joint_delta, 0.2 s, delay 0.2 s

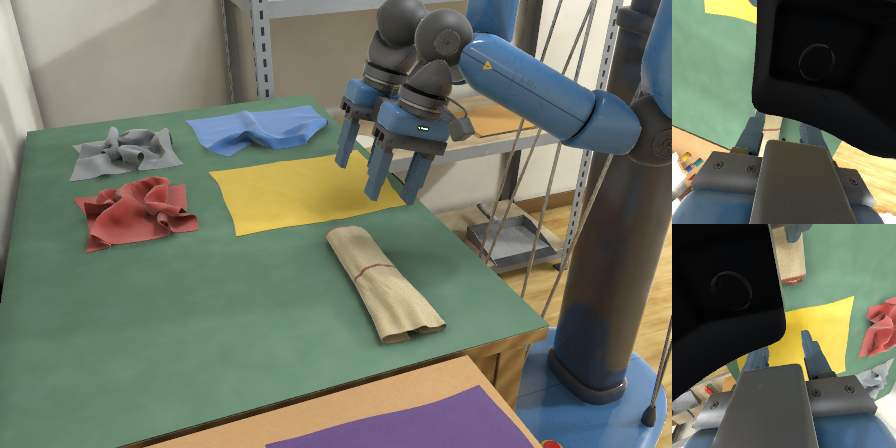R joints -31 -1 119 -10 -103 -61, 430 -48 894, 31 -1 -95, 95 -3 31, 48. L joints -26 -3 122 -7 -102 -68, 430 73 895, 31 -1 -95, -95 3 -31, 50. Torso joints 687. Base. Camera 790 795 1312, -31 -81 -50, -93 36 -2

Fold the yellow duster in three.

R496501499498499503500 L503498503502501498500 B515395500
